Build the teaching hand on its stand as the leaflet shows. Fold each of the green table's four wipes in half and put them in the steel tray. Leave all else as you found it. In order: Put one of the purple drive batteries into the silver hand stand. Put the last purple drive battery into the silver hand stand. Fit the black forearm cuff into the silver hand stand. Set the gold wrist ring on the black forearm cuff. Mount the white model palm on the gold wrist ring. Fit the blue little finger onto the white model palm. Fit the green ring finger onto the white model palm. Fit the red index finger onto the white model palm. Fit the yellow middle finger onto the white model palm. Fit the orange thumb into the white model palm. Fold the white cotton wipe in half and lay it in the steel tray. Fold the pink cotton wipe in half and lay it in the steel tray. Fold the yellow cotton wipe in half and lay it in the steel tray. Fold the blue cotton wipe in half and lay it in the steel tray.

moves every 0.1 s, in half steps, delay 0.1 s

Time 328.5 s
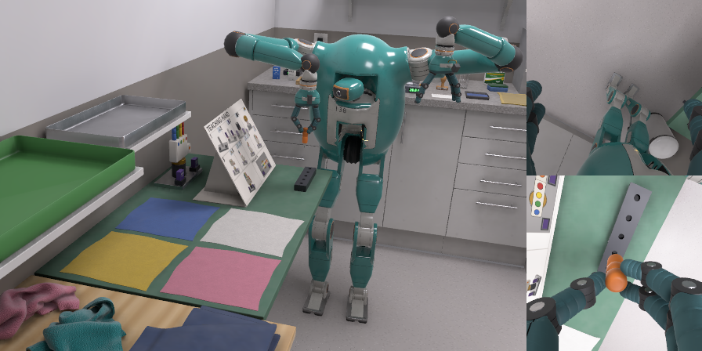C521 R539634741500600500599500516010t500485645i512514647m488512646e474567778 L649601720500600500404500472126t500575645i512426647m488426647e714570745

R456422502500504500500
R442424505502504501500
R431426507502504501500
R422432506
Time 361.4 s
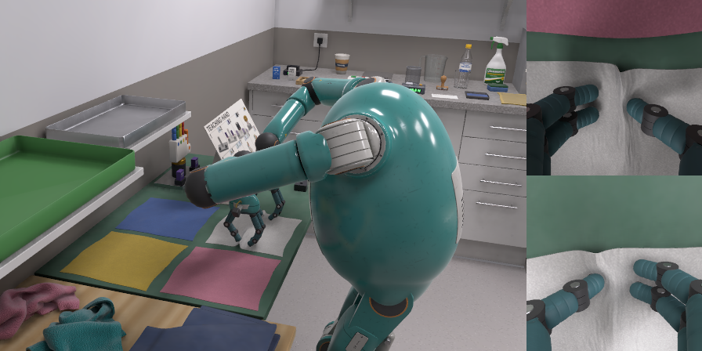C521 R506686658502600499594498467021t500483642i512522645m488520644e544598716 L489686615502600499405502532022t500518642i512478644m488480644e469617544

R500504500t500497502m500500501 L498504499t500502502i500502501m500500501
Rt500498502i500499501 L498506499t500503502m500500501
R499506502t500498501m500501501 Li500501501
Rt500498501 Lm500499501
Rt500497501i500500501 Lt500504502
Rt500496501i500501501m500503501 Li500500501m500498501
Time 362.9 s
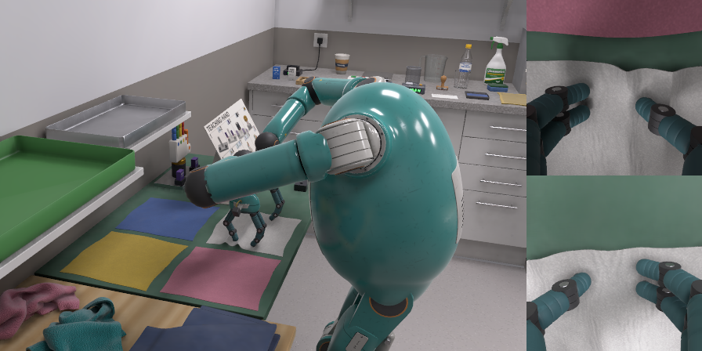C521 R506686659501600499594499467042t500470645i512528646m488528646e544598716 L489685615501600500405501532043t500529645i512469646m488469647e469617544

Rt500515496i500488498m500488498 Lt500484496i500514497m500514497
Rt500522493i500483496m500483496 Lt500476491i500520494m500521494
Rt500522492i500481495m500481495 Lt500476491i500519495m500519495
R497502501t500511497i500487497m500488497 Lt500489497i500510498m500510498
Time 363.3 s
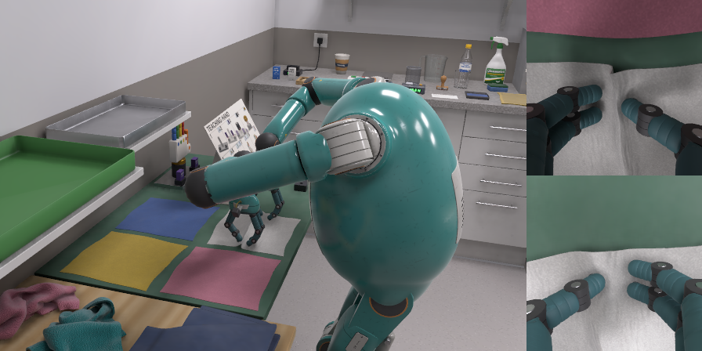C521 R506687659502600499594498467007t500490639i512514643m488513643e544598716 L489686615501600499405502532003t500507638i512487642m488488642e469617544

Rt500501501i500495500m500497500 L500502500t500501503i500502501m500502501
R500504500t500496504i500500502m500501502 L500504500t500505505i500499503m500498503
Rt500495504i500502502m500503503 L500506500t500506505i500498503m500497503
R503506499t500495503i500503502m500503502 L500508500i500497502m500497502
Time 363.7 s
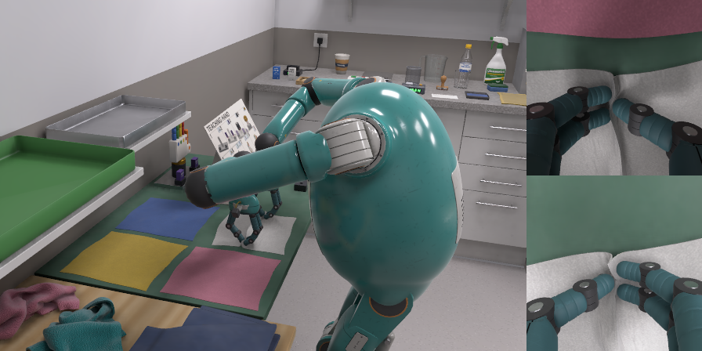C521 R506687659501600499594499467004t500490641i512510643m488510644e544598716 L489686615501600500405501532002t500508642i512490643m488490644e469617544

R503508499t500496503m500503502 Lt500504502i500497502m500497502
Rt500496502i500503502 Lt500504502m500496502
Rt500495502i500504502m500504502 L501508498t500506503i500496503
R502506501t500492503i500508503m500508503 Lt500510504i500492503m500492503
Rt500488503i500512503m500512503 L500506500t500514504i500488503m500488503
Rt500487503i500513503m500513503 Lt500516504i500486503m500487503
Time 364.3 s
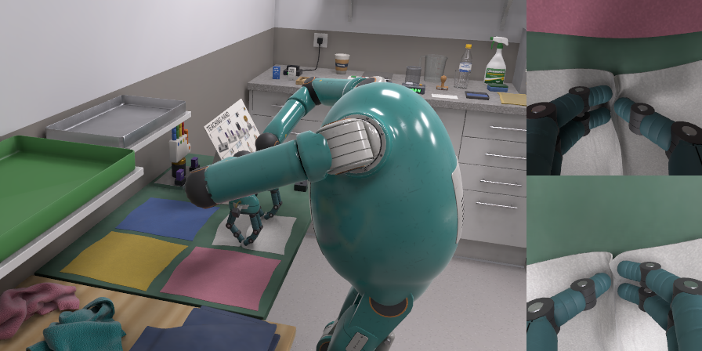C521 R506686659501600499594499467009t500487643i512513644m488512644e544598716 L489686615501600500405501532006t500511643i512488644m488488645e469617544

R503506499t500487503i500513503m500514503 Lt500517503i500486502m500486502
R503506499t500488502i500513502m500514502 L501506498t500517503i500487502m500488502
Rt500488502i500512502m500513502 Lt500516503i500488502m500489502
R502506501t500489502i500511502m500513502 L498506499t500515503i500491502m500491502
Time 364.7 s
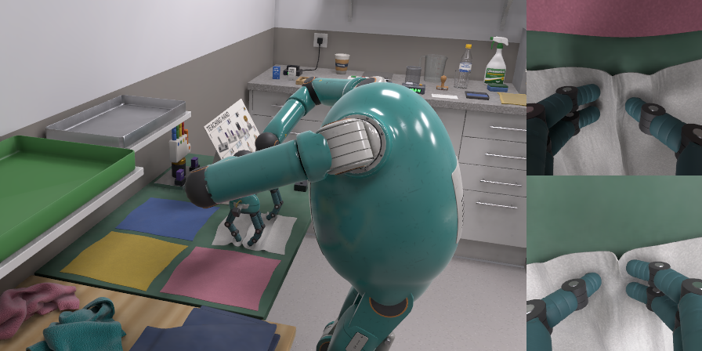C521 R506686658501600499594499467027t500477644i512521645m488521645e544598716 L489686616502600500405502532027t500521644i512477646m488477646e469617544

Rt500500501i500501501m500500501 Lt500502501i500499501m500500501
R502506501t500512497i500491498m500490498 Lt500489498i500509499m500509498
Rt500526491i500482495m500481495 L498506499t500478492i500518495m500518494
Rt500528487i500479492m500478492 Lt500472488i500523492m500523492
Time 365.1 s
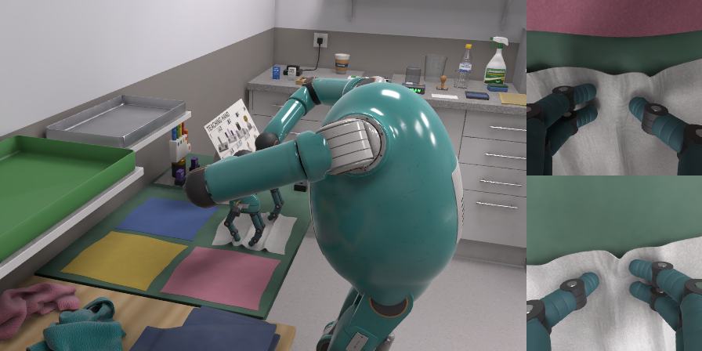C521 R506686658502600499594498467013t500486642i512516644m488516644e544598716 L489686615502600499405502532015t500514642i512479645m488484644e469617544

R499502502t500518492i500484495m500482494 L496504499i500521493m500517494
R500500500t500506499i500492499m500493499 Lt500494499i500509498m500507499
R500504500t500500502i500497501m500498501 L500502500t500499502i500503501m500503501
R500508500t500497503i500499501m500500501 L500506500t500503503i500500501m500500501
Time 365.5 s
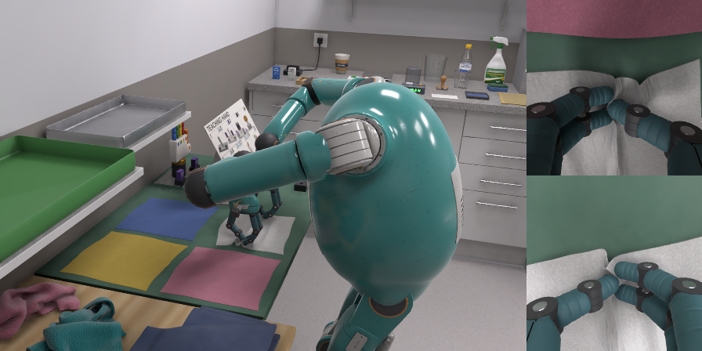C521 R506686658501600499594499467000t500495639i512508643m488507643e544598716 L489686615501600500405501532000t500504639i512491643m488492643e469617544

Rt500496503i500501501m500501501 L500510500t500504503i500499501m500499501
Rt500495504i500502502m500502502 Lt500505504i500498502m500498502
Rt500495503i500503502 Lt500505503i500497502m500497502
Rm500503502 L500508500t500505503i500496503
R502508501t500495502i500504502m500504502 L500508500m500496502
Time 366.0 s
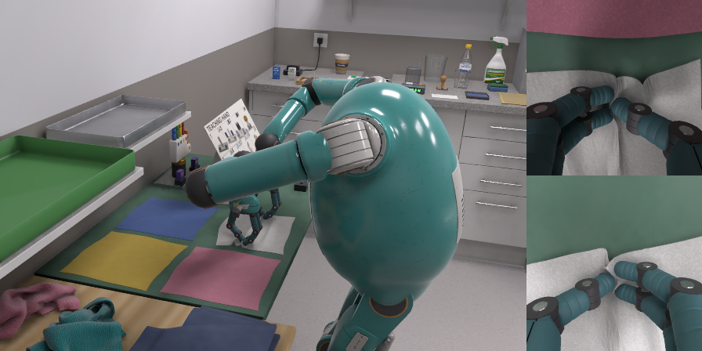C521 R506687658501600499594499467000t500492642i512508644m488507644e544598716 L489686615501600499405502532000t500507642i512492644m488492644e469617544

Rt500493502i500506502m500506502 L500506500t500508503i500494503m500494503
R502506501t500491503i500509503m500509503 Lt500511504i500491503m500491503
Rt500490503m500510503 Lt500511503
Rt500490503i500510503m500511503 L500506500t500512503i500490503m500490502
Rt500490503i500510503m500511503 Lt500513503i500490503m500490502
R503506499t500490503i500511503m500512503 L501506498t500513503i500489503m500490502
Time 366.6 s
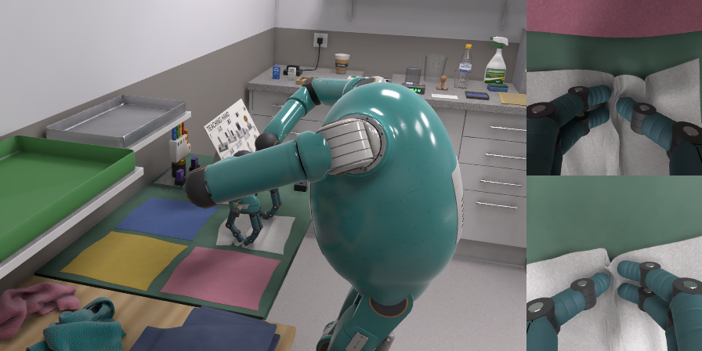C521 R505686658501600499594499467008t500486643i512512645m488512645e544598716 L489686616501600500405501532008t500512643i512488645m488487645e469617544

Rt500490503i500510503m500512503 Lt500512504i500489504m500491503
Rt500499501i500502501m500502501 L498506499t500502501i500498501m500499500
R504506501t500508498i500494499m500493499 L498506499t500490497i500507498m500509498
Rt500517493i500487496m500486496 Lt500480492i500515494m500517494
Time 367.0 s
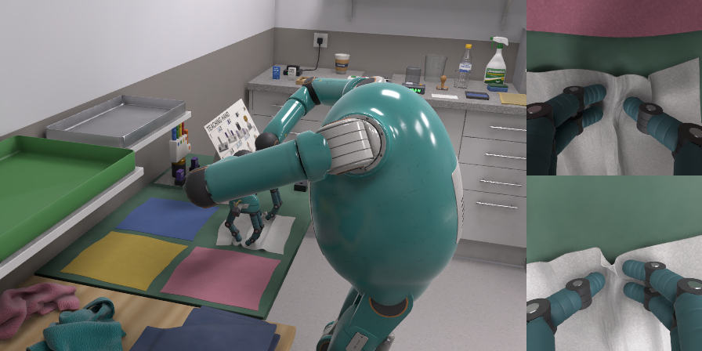C521 R506686658501600499594499467015t500483644i512515645m488516646e544598716 L489685616501600500405501532016t500517644i512485646m488482646e469617544

R502506501t500522489i500484493m500483493 Lt500477488i500519492m500519492
Rt500518491i500485494m500483493 Lt500483491i500517493m500515494
Rt500511495i500490496m500490496 Lt500489495i500512496m500510496
R500504500t500507498i500493498m500493498 L500504500t500492497i500509498m500507498
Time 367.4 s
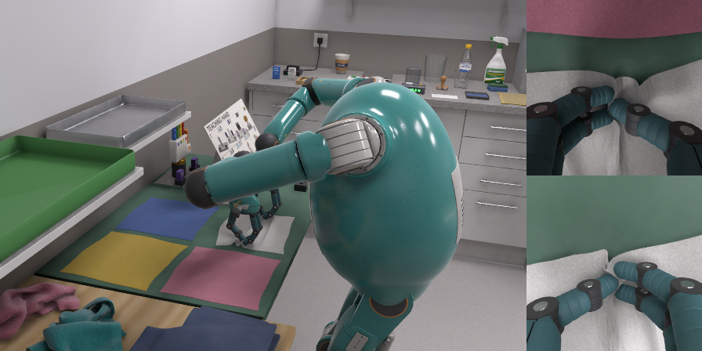C521 R506687658501600499594498467000t500495640i512508643m488507643e544598716 L489686615501600499405502532000t500504640i512493643m488493643e469617544

Rt500505499i500494499m500495499 Lt500494498i500507498m500506498
R502506501t500502500i500497500m500497500 L500506500t500497500i500505499m500503499
R502508501t500499501i500498500m500498500 L500508500t500500501i500503500m500501500
Rt500498502i500499501m500500501 Lt500502502i500501501m500500501
Rt500497502i500500501m500501501 Lt500503502i500500501m500499501
Rt500498501m500501501 Lt500501501i500501501m500500501
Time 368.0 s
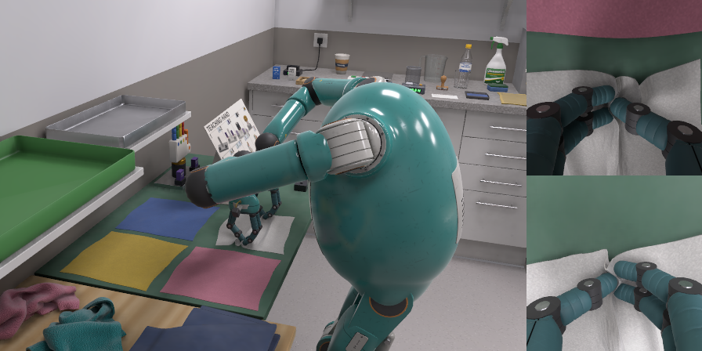C521 R506686658501600499594499467000t500492643i512507644m488506645e544598716 L489686615501600499405502532000t500506643i512493644m488493645e469617544

R500506500 L500508500t500501501m500499501
Rt500505498i500496499m500496499 L500506500t500494498i500506499m500504499
Rt500514493i500489495m500489495 Lt500485492i500513495m500511495
Rt500522487i500483491m500483491 L500506500t500479487i500518491m500517491
Ri500483492 Lt500479487
Li500518491
hold
Ri500483492
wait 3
R499500502 L498500499
R499496502 L498494499
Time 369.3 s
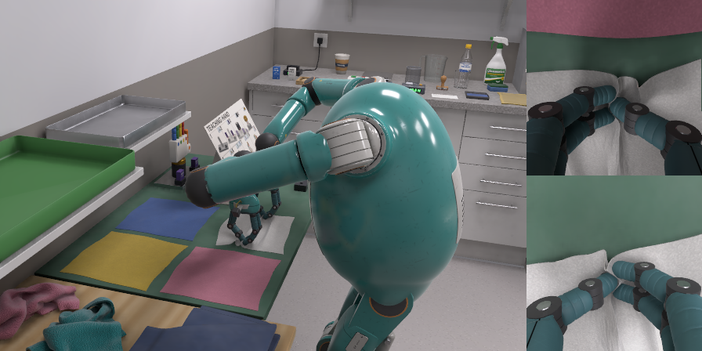C521 R506686658501600499594498467000t500494642i512506644m488505644e544598716 L489686615501600499405502532000t500505642i512494644m488494644e469617544

R500490500 L499488502
R500482500 L500484500
R502478501 L501480498
R503474499 L501474498
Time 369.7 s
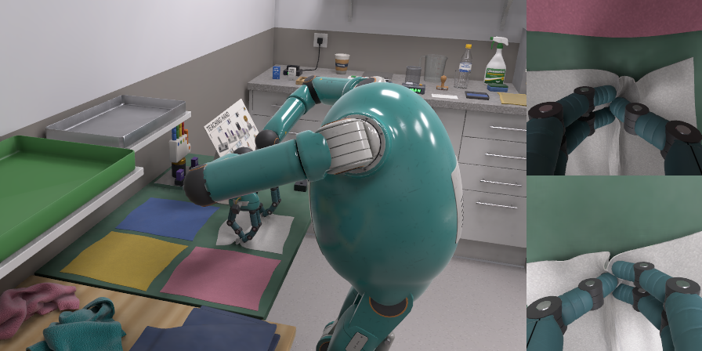C521 R506683659501600499594499467000t500494642i512506644m488505644e544596716 L489682615501600500405501532000t500505642i512494644m488494644e468615544

R500470500 L500470500
R500468500 L500468500
R501466498 L500466500
R500464500 L500464500
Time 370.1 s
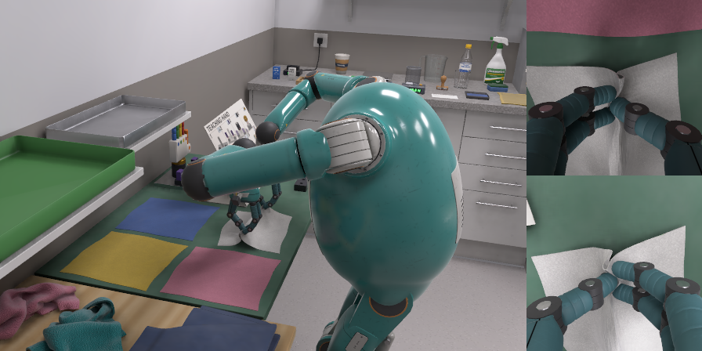C521 R506676658501600499594499467000t500494642i512506644m488505644e545592717 L489675615501600500405501532000t500505642i512494644m488494644e467612544

R500462500 L500462500
R500460500 L500460500
R500458500 L500458500
R500460500 L499462497
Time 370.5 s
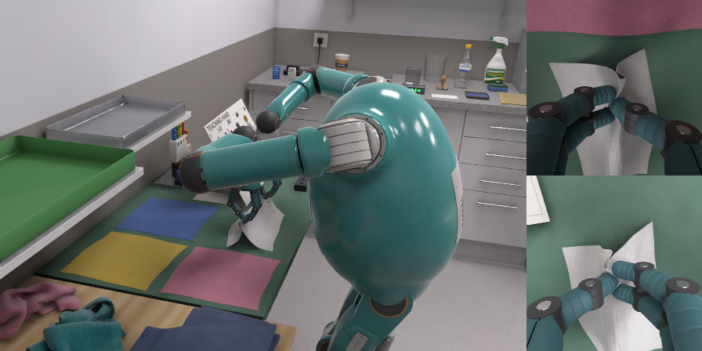C521 R506667658501600499594499467000t500494642i512506644m488505644e546587718 L489666616501600500405501532000t500505642i512494644m488494644e466607544

R500462500e502472501 L498462499
R500462500 L500462500
R500464500 L500464500
R500466500 L500466500
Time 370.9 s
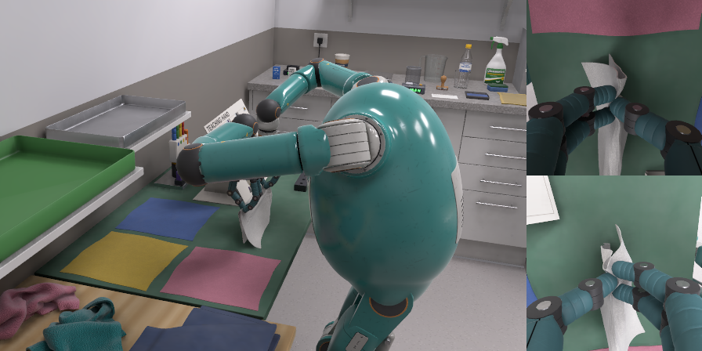C521 R506658659501600499595499467000t500494642i512506644m488505644e547582718 L489658615501600500405501532000t500505642i512494644m488494644e464603545

R500470500 L500470500
R500474500 L500474500
R500478500 L500478500
R500484500 L500484500
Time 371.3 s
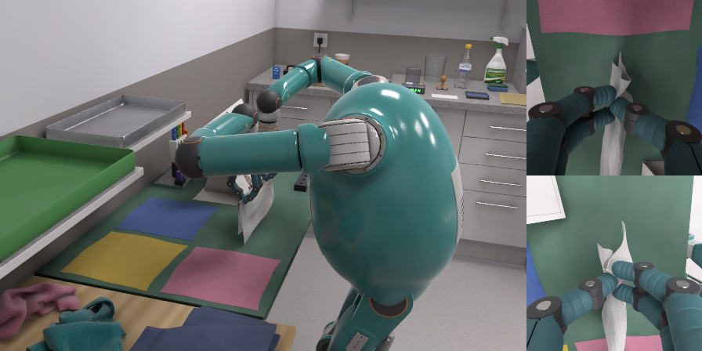C521 R506652658501600499595498467000t500494642i512506644m488505644e548579718 L489652615502600500405502532000t500505642i512494644m488494644e464599545

R500492500 L500492500
hold
R500500500 L500500500
hold
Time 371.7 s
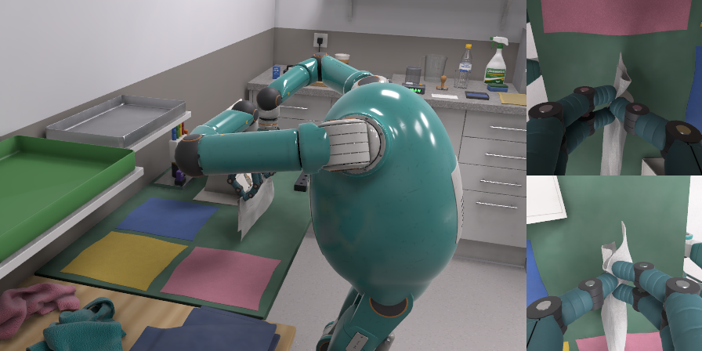C521 R506651658501600499595498467000t500494642i512506644m488505644e548578718 L489651615502600500405502532000t500505642i512494644m488494644e464599545

hold
hold
hold
hold
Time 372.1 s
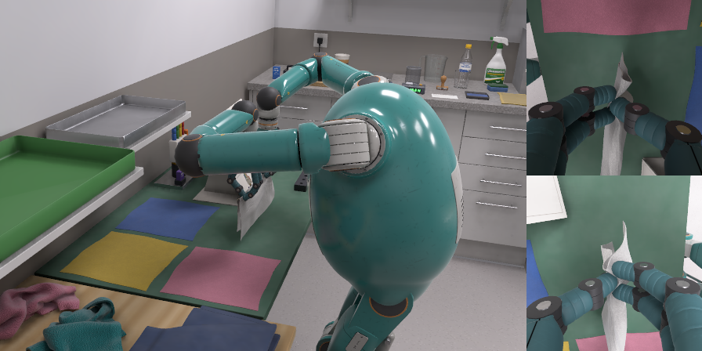C521 R506651658501600499595498467000t500494642i512506644m488505644e548578718 L489651615502600500405502532000t500505642i512494644m488494644e464599545

hold
hold
hold
hold
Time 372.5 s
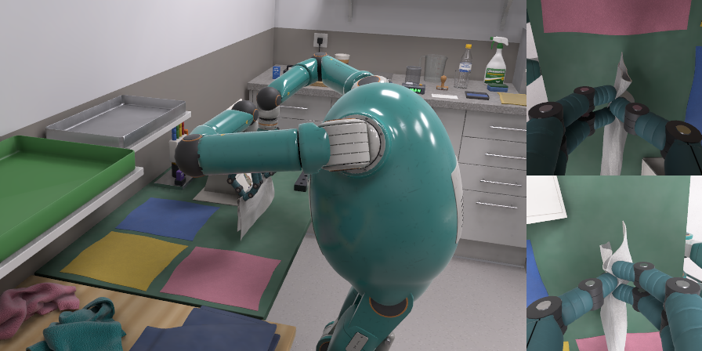C521 R506651658501600499595498467000t500494642i512506644m488505644e548578718 L489651615502600500405502532000t500505642i512494644m488494644e464599545

hold
hold
hold
hold
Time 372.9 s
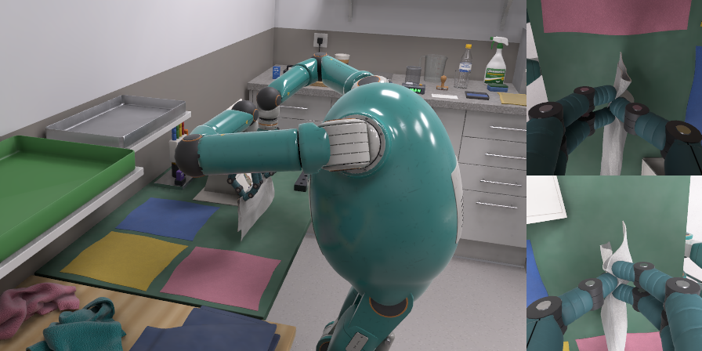C521 R506651658501600499595498467000t500494642i512506644m488505644e548578718 L489651615502600500405502532000t500505642i512494644m488494644e464599545

hold
hold
hold
hold
R498488496501500503500 L497488493501500503500
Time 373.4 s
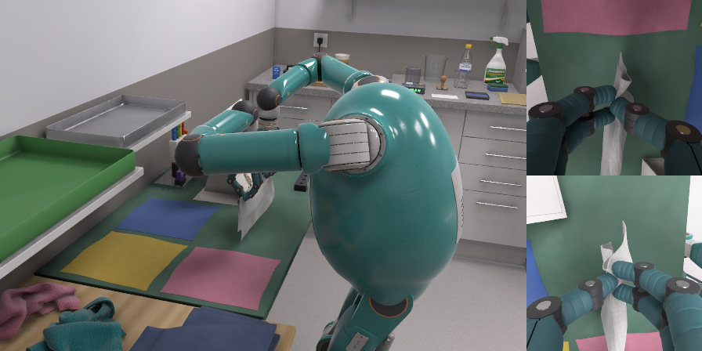C521 R506651658501600499595498467000t500494642i512506644m488505644e548578718 L489651615502600500405502532000t500505642i512494644m488494644e464599545

R495476489501500506500 L495476489501500506500
R492462483502498508500 L492462483502500508500
R488450478503498509500 L489452476502498511500
R482438474506498513500 L485440471505498515500
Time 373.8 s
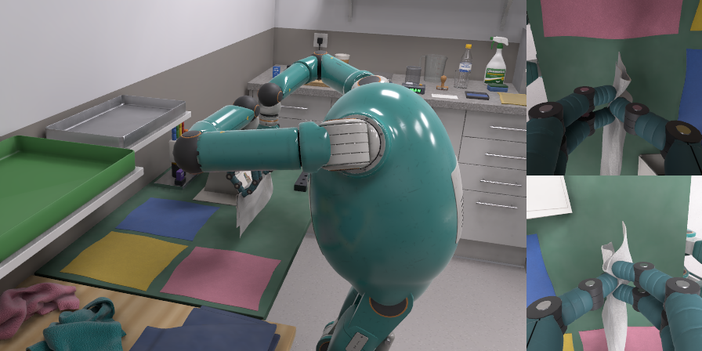C521 R504645656497600500595503468000t500494642i512506644m488505644e546575717 L487644613497600501405497532000t500505642i512494644m488494644e462593542

R478434471505498515500e478462483 L484432470505498515500e494436470
R478432471505498515500 L481430471505498515500e496420466
R475430472506498516500 L478430471503498517500e499428468
R473432475506498516500 L476434475503498517500e503446471
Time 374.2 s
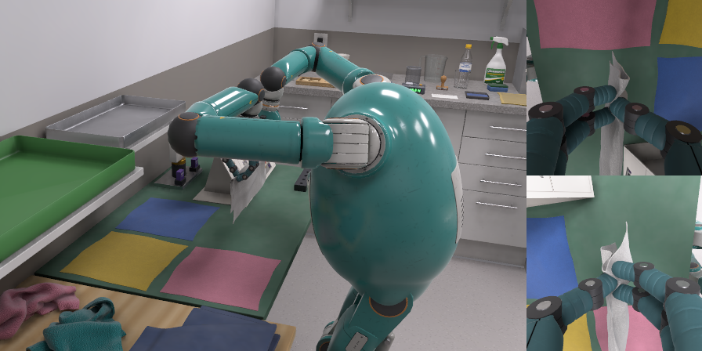C521 R499630650485599505594515470000t500494642i512506644m488505644e541567713 L483629606485599505406484530000t500505642i512494644m488494644e462579535

R472430477503498517500 L474432478505498515500e506438468
R473430480503498517500 L473432480505498515500e510428466
R472436481505498515500 L473436482503498517500e510440471
R468434486506498516500 L471434486505498518500
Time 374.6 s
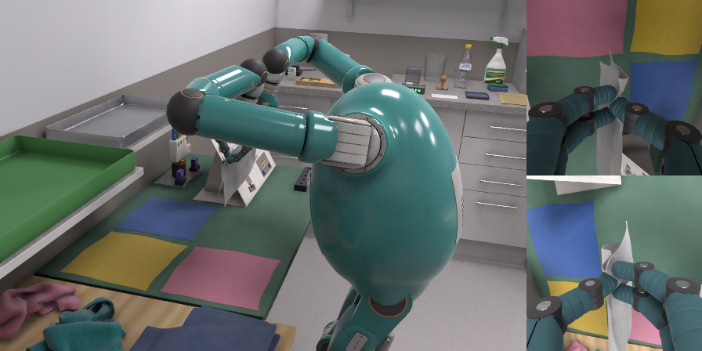C521 R493615645473596508592528472000t500494642i512506644m488505644e538559709 L477615602473596508408472528000t500505642i512494645m488494644e463565528

R467432488505498518500 L470434487505498518500
R466432490505500518500 L468434491505498518500e514456478
R464432493507500519500 L467432492504500519500e522442474
R464430493506500520500 L464430493506500520500e522448474
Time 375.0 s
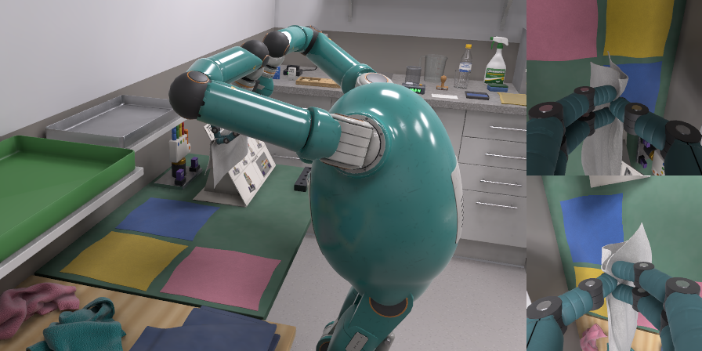C521 R485600643461591512588541474000t500494642i512506644m488505644e535553705 L470600599460591511413459526000t500505642i512494645m488494644e467555523

R464428493506500520500 L461428494506500520500e517464478
R460430495506500520500 L458432494505500518500e512476482
R457428493506500520500 L456430495506500520500e514476483
R456436495506500520500 L453436495506500520500e512480482
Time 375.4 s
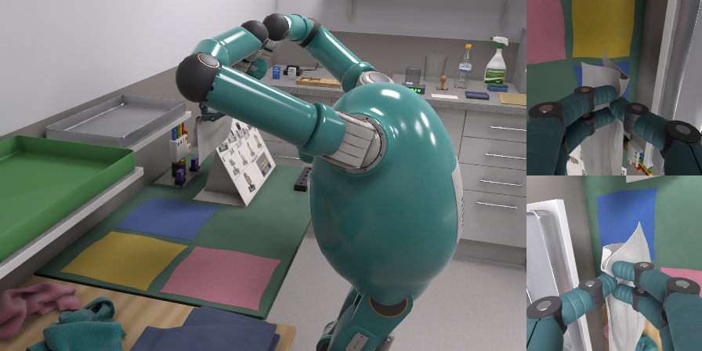C521 R476585642448584515580555477000t500494642i512506644m488505644e534547701 L461584598448584515420445524000t500504642i512494645m488494644e470549519

R454438494506500520500 L453440495506500520500
R453450495506500520500 L451452494506500520500
R449454498506500520500 L447456496506500520500
R445466497505500518500m500484492 L443466499505500518500
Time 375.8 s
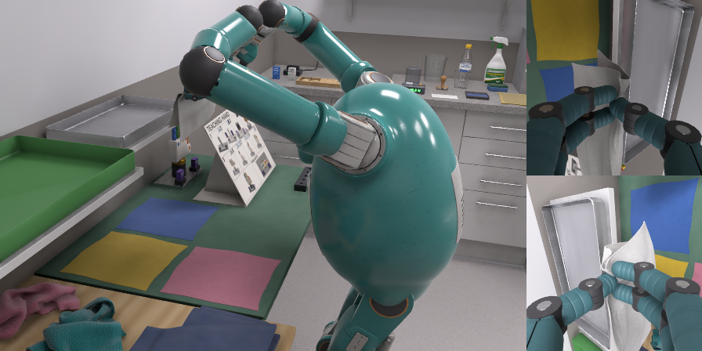C521 R466572640436574519571567479000t500494642i512506644m488505644e531544697 L451571597435574518429433521000t500504642i512494645m488494644e472546515

R441472499505500515500 L441472502505500515500
R436476506504500512500 L438478507504500512500
R432478513504500512500t500521487e487500487 L433480511504500512500
R429482518504500512500m500484491 L427482517504500512500
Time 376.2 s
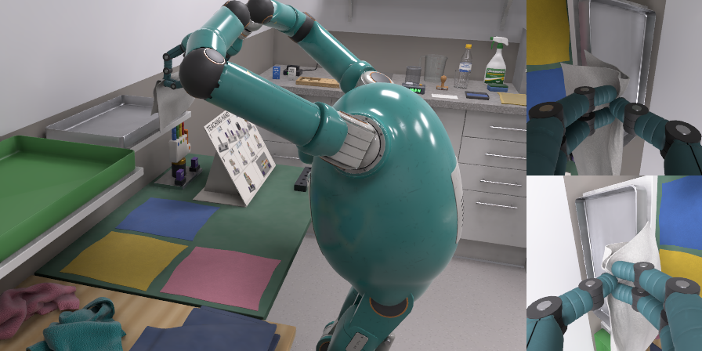C521 R452566641429567521564574481000t500494642i512506644m488504644e527544693 L437565598428566520436425519000t500504642i512494644m488494644e471548515

R429484520504500512500 L427484519504500512500
R431492522502500511500 L431490522502500511500
R436492520502500511500 L437494519503500509500
R452494514 L452498514503500507500
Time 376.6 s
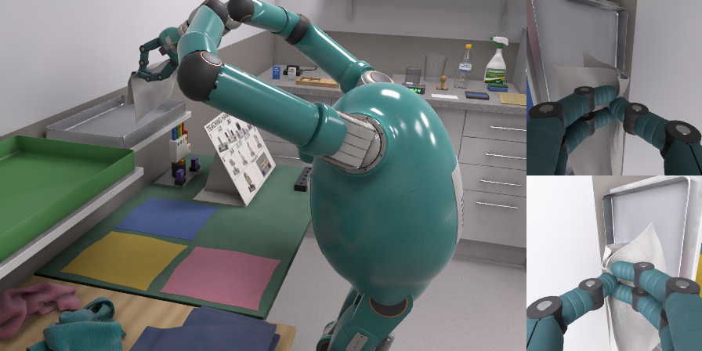C521 R436563645423560522558580483000t500494642i512506644m488504644e524546690 L421562602423560521442420517000t500504642i512494644m488494644e470550519

R467498510501500506500 L468498508501500506500
R485500505 L485498505
R496502502 L496500502
hold
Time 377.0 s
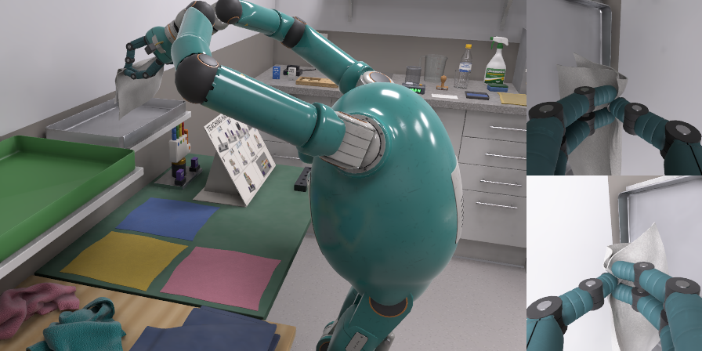C521 R430562647422558523555582484000t500494642i512506644m488504644e522548690 L415562603421558522445418516000t500504642i512494644m488494644e469551520

hold
hold
hold
hold
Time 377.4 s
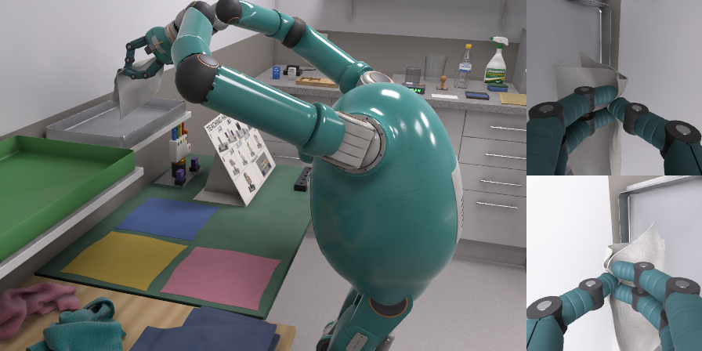C521 R430562647421557523555582484000t500494642i512506644m488504644e522548690 L415562604421558522445418516000t500504642i512494644m488494644e469551520

hold
hold
hold
hold
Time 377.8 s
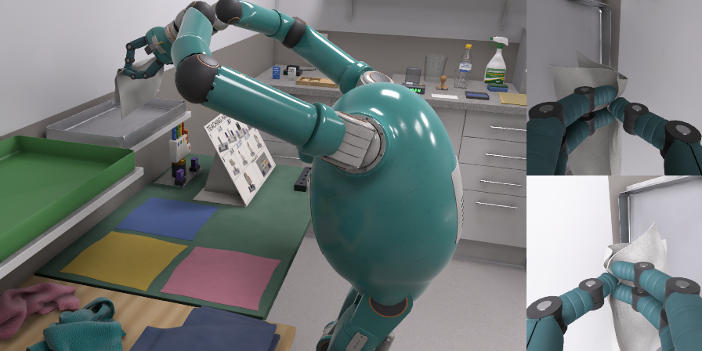C521 R430562647421557523555582484000t500494642i512506644m488504644e522548690 L416562604421558522445418516000t500504642i512494644m488494644e469551520

hold
hold
hold
hold
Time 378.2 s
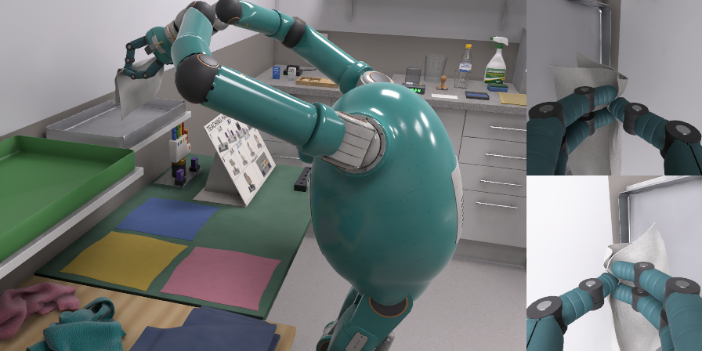C521 R430562647421557523555582484000t500494642i512506644m488504644e522548690 L416562604421558522445418516000t500504642i512494644m488494644e469551520

hold
hold
hold
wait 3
R489500502 L488500504
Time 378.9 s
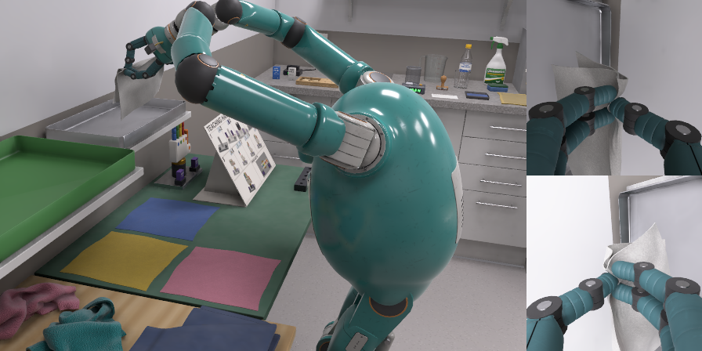C521 R430562647421557523555582484000t500494642i512506644m488504644e522548690 L416562604421558522445418516000t500504642i512494644m488494644e469551520

R474500507 L474500507
R459502511501500498500 L457502510
R448502514 L446504513
R440504515 L440506515501502498500
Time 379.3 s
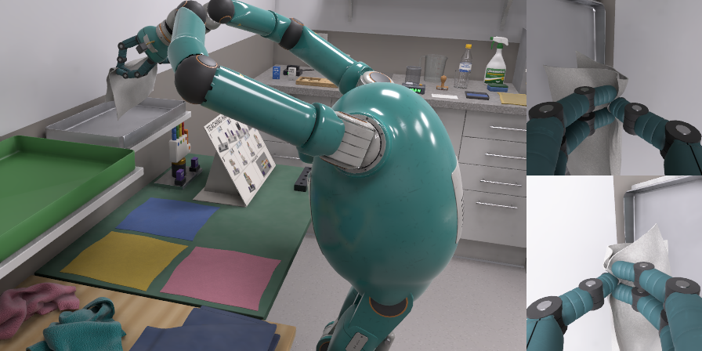C521 R422562649422558523556581484000t500494642i512506644m488504644e519549686 L407562606421558522445418516000t500504642i512494644m488494644e468552524

R439506517500498500500 L437506516
R444506516 L441506517
R450508515501500498500 L448508514
R456510512499500497500 L456510512501500498500
